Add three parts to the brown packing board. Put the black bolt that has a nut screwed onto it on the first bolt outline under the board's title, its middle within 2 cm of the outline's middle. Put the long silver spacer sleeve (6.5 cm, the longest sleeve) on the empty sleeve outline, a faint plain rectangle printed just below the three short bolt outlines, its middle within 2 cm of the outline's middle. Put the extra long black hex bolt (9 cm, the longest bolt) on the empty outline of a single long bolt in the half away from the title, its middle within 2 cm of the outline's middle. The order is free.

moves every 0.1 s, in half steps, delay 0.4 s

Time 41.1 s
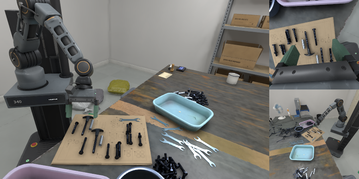C528 R453604374502586448400500496094e397505432

hold
hold
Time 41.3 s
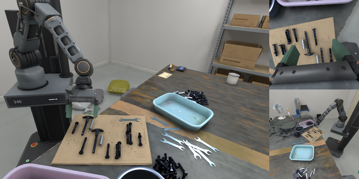C528 R453604374502586448400500496094e397505432

done
